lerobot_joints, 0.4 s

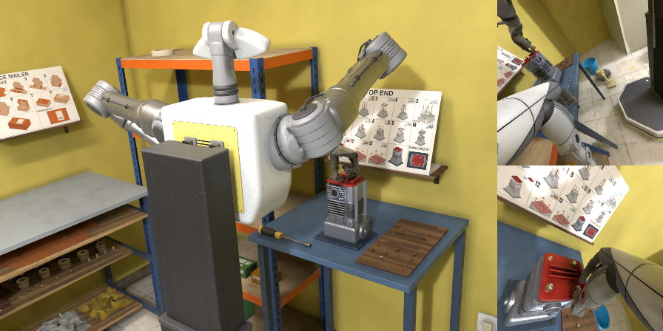R joints 110 28 -113 105 -107 80 -46, 552 -65 241, 3 -11 -99, 84 -54 9, 6, tips 17 35 122, 18 67 124, 7 47 80, -11 44 71. L joints 17 102 -67 141 81 -16 -36, 311 360 117, 0 0 -100, -30 95 0, 74, tips 9 10 133, 16 -112 134, 6 -47 81, -11 -43 72. Torso joints 874. Base. Camera -827 -788 817, 73 61 -31, 62 -78 -8
{"right_j1.pos": 110.4, "right_j2.pos": 28.2, "right_j3.pos": -113.0, "right_j4.pos": 105.4, "right_j5.pos": -107.5, "right_j6.pos": 79.5, "right_j7.pos": -46.2, "right_grip.pos": 6, "right_thumb_x.pos": 17.0, "right_thumb_y.pos": 34.5, "right_thumb_z.pos": 122.5, "right_index_x.pos": 18.2, "right_index_y.pos": 66.9, "right_index_z.pos": 124.0, "right_middle_x.pos": 6.5, "right_middle_y.pos": 46.8, "right_middle_z.pos": 79.9, "right_ring_x.pos": -10.7, "right_ring_y.pos": 43.6, "right_ring_z.pos": 71.1, "left_j1.pos": 17.0, "left_j2.pos": 102.0, "left_j3.pos": -67.1, "left_j4.pos": 141.1, "left_j5.pos": 80.6, "left_j6.pos": -15.8, "left_j7.pos": -35.8, "left_grip.pos": 71, "left_thumb_x.pos": 8.7, "left_thumb_y.pos": 10.2, "left_thumb_z.pos": 133.0, "left_index_x.pos": 16.4, "left_index_y.pos": -112.5, "left_index_z.pos": 134.2, "left_middle_x.pos": 6.2, "left_middle_y.pos": -46.8, "left_middle_z.pos": 80.7, "left_ring_x.pos": -10.7, "left_ring_y.pos": -43.4, "left_ring_z.pos": 71.9, "t1.pos": 874.0, "forward.pos": 0.0, "left.pos": 0.0, "turn_left.pos": 0.0}

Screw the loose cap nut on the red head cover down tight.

{"right_j1.pos": 112.2, "right_j2.pos": 39.7, "right_j3.pos": -116.7, "right_j4.pos": 115.7, "right_j5.pos": -125.8, "right_j6.pos": 52.4, "right_j7.pos": -78.4, "right_grip.pos": 4, "right_thumb_x.pos": 17.5, "right_thumb_y.pos": 37.5, "right_thumb_z.pos": 122.5, "right_index_x.pos": 18.8, "right_index_y.pos": 64.2, "right_index_z.pos": 124.0, "right_middle_x.pos": 6.5, "right_middle_y.pos": 47.0, "right_middle_z.pos": 80.3, "right_ring_x.pos": -10.7, "right_ring_y.pos": 43.7, "right_ring_z.pos": 71.0, "left_j1.pos": 17.1, "left_j2.pos": 102.0, "left_j3.pos": -67.1, "left_j4.pos": 141.1, "left_j5.pos": 80.8, "left_j6.pos": -15.8, "left_j7.pos": -36.0, "left_grip.pos": 71, "left_thumb_x.pos": 8.8, "left_thumb_y.pos": 10.4, "left_thumb_z.pos": 133.3, "left_index_x.pos": 16.6, "left_index_y.pos": -112.6, "left_index_z.pos": 134.2, "left_middle_x.pos": 6.2, "left_middle_y.pos": -46.8, "left_middle_z.pos": 80.7, "left_ring_x.pos": -10.7, "left_ring_y.pos": -43.4, "left_ring_z.pos": 71.8, "t1.pos": 874.0, "forward.pos": 0.0, "left.pos": 0.0, "turn_left.pos": 0.0}
